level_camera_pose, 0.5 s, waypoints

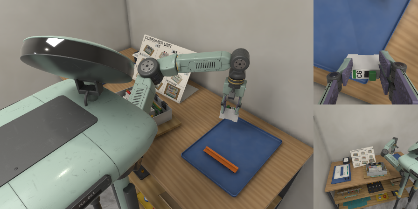R 304 666 775, 1 100 0, -91 1 41, 44. Base. Camera 829, -2 63 78, 100 4 0
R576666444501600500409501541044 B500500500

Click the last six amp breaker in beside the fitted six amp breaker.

R529664453500600500400500492035
